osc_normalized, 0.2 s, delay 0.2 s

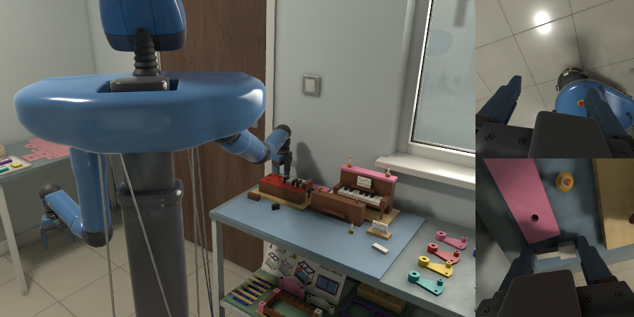R 626 -521 757, 0 0 -100, -61 79 0, 64. L 310 440 659, 0 0 -100, 30 -95 0, 94. Base. Camera -1157 -152 1563, 93 -8 -37, -9 -100 -1

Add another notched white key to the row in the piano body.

[0.001, 0.000, -0.001, 0.000, 0.000, 0.000, -0.02, 0.000, 0.000, 0.000, 0.000, 0.000, 0.000, -1.00, 0.000, 0.000, 0.000]
